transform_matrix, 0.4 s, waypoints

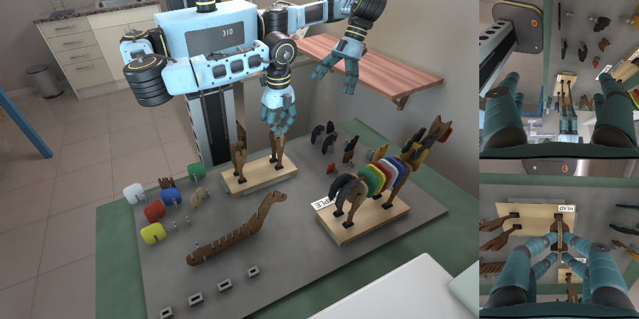R 412 62 988, 1 2 -100, -3 100 2, 3, tips 19 -8 130, 19 11 130, -19 10 131, -19 -9 131. L 341 304 1035, 6 -42 -91, 99 14 0, 112, tips 19 66 131, 19 -66 131, -19 -66 131, -19 66 131. Base. Camera 922 -252 1419, -69 25 -68, 40 91 -7
right matrix: -1.000 -0.026 0.014 0.412 -0.026 0.999 0.022 0.062 -0.015 0.022 -1.000 0.988; gripper: 0.003; thumb: 0.019 -0.008 0.130; index: 0.019 0.011 0.130; middle: -0.019 0.010 0.131; ring: -0.019 -0.009 0.131
left matrix: -0.128 0.990 0.059 0.341 0.898 0.141 -0.418 0.304 -0.422 0.000 -0.907 1.035; gripper: 0.112; thumb: 0.019 0.066 0.131; index: 0.019 -0.066 0.131; middle: -0.019 -0.066 0.131; ring: -0.019 0.066 0.131
base: 0.000 0.000 0.000

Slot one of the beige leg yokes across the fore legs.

right matrix: -1.000 -0.026 0.014 0.411 -0.026 0.999 0.022 0.062 -0.014 0.022 -1.000 0.989; gripper: 0.020; thumb: 0.019 -0.017 0.130; index: 0.019 0.017 0.130; middle: -0.019 0.017 0.131; ring: -0.019 -0.017 0.131
left matrix: -0.131 0.990 0.060 0.341 0.896 0.144 -0.420 0.303 -0.424 -0.002 -0.906 1.035
base: 0.000 0.000 -0.001
